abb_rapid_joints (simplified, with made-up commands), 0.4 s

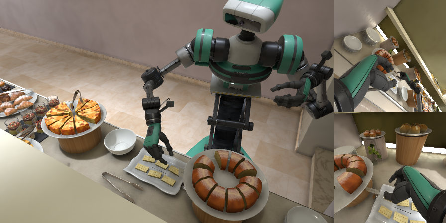R joints 47 52 -29 93 64 -53 48, 642 -257 145, 17 59 -79, 96 -26 1, 19, tips 15 23 124, 15 70 125, 6 44 74, -10 40 66, -21 39 59. L joints 27 37 5 142 64 -70 103, 449 101 364, 19 -97 -12, -93 -22 29, 28, tips 15 -25 124, 24 -69 125, 7 -69 125, -10 -40 66, -21 -39 60. Torso joints 203. Camera 1218 -126 809, -78 -18 -60, -23 97 0
T_ROB_R: MoveAbsJ [46.9,52.5,-28.9,93.1,64.0,-52.8,47.9], v10, fine, tool0;
T_ROB_R: g_MoveTo 18.8;
T_ROB_R: Set_thumb [14.9,23.1,124.4];
T_ROB_R: Set_index [14.9,70.3,125.5];
T_ROB_R: Set_middle [6.4,43.6,74.0];
T_ROB_R: Set_ring [-9.9,39.9,65.7];
T_ROB_R: Set_little [-21.5,39.1,59.3];
T_ROB_L: MoveAbsJ [26.9,36.9,4.9,142.4,63.7,-70.3,103.5], v10, fine, tool0;
T_ROB_L: g_MoveTo 28.3;
T_ROB_L: Set_thumb [14.9,-25.4,124.4];
T_ROB_L: Set_index [23.6,-68.8,125.5];
T_ROB_L: Set_middle [6.6,-68.7,125.3];
T_ROB_L: Set_ring [-10.0,-40.1,66.1];
T_ROB_L: Set_little [-21.1,-39.0,59.7];
Set_torso [203.0];

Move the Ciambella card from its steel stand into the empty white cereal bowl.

T_ROB_R: MoveAbsJ [46.9,50.8,-29.9,93.1,61.9,-52.2,49.0], v40, fine, tool0;
T_ROB_R: g_MoveTo 18.9;
T_ROB_R: Set_thumb [14.8,23.4,124.9];
T_ROB_R: Set_index [14.5,70.1,125.5];
T_ROB_R: Set_middle [6.3,43.5,74.1];
T_ROB_R: Set_little [-21.3,39.1,59.4];
T_ROB_L: g_MoveTo 28.1;
T_ROB_L: Set_thumb [15.1,-25.2,124.5];
T_ROB_L: Set_index [23.6,-68.9,125.5];
T_ROB_L: Set_middle [6.8,-68.3,125.4];
T_ROB_L: Set_ring [-10.1,-40.2,65.4];
T_ROB_L: Set_little [-21.1,-39.0,60.4];
